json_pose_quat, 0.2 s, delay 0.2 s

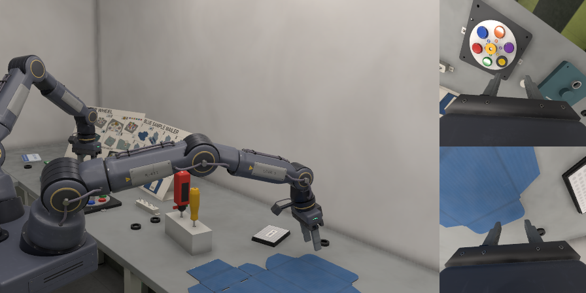R 622 -621 61, 24 -18 -96, 60 80 0, 51. L 538 316 113, 0 0 -100, -19 98 0, 51. Base. Camera -570 -1090 651, 80 55 -24, 58 -82 4
{"right": {"position": [0.622, -0.621, 0.061], "rotation": [0.142, 0.313, 0.938, -0.049], "gripper": 0.051}, "left": {"position": [0.538, 0.316, 0.113], "rotation": [0.002, 0.095, -0.995, 0.001], "gripper": 0.051}, "base": [0.000, 0.000, 0.000]}

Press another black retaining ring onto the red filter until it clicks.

{"left": {"position": [0.538, 0.316, 0.112]}, "base": [-0.020, -0.113, 0.165]}
